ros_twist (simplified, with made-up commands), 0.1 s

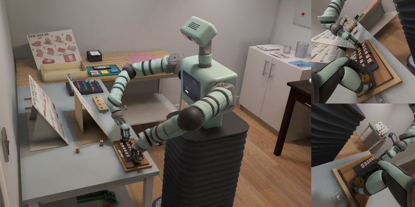R 422 -95 47, 0 0 -100, -26 97 0, 18, tips 13 24 105, 20 55 105, 5 55 105. L 419 105 46, 0 0 -100, -24 97 0, 18, tips 14 -23 104, 20 -54 105, 5 -55 105. Base. Camera 849 1286 970, -36 -82 -44, -93 37 5

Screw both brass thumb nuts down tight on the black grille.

right_twist: {linear: {x: -0.002, y: -0.003, z: 0.000}, angular: {x: 0.00, y: 0.01, z: -1.51}}
right_gripper: {position: 0.003}
right_thumb: {thumb_x: 0.000, thumb_y: 0.000, thumb_z: 0.000}
right_index: {index_x: 0.000, index_y: 0.000, index_z: 0.000}
right_middle: {middle_x: 0.000, middle_y: 0.000, middle_z: 0.000}
left_twist: {linear: {x: -0.003, y: -0.006, z: 0.003}, angular: {x: -0.01, y: 0.00, z: -1.49}}
left_gripper: {position: 0.004}
left_thumb: {thumb_x: 0.000, thumb_y: 0.000, thumb_z: 0.000}
left_index: {index_x: 0.000, index_y: 0.000, index_z: 0.000}
left_middle: {middle_x: 0.000, middle_y: 0.000, middle_z: 0.000}
cmd_vel: {linear: {x: 0.000, y: 0.000}, angular: {z: 0.00}}
